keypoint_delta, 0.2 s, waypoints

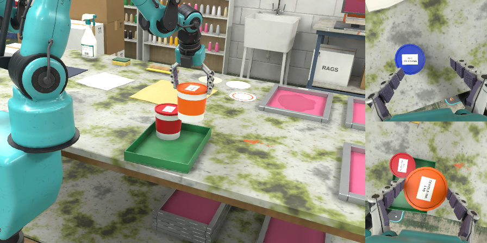R 55 410 1206, 12 93 34, 94 0 -34, 104. L -490 473 1469, 21 94 29, 82 -1 -57, 116. Camera 634, 2 40 91, 100 -5 0

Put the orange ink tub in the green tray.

R481493492505499493490499507 L463509514496502514484500494
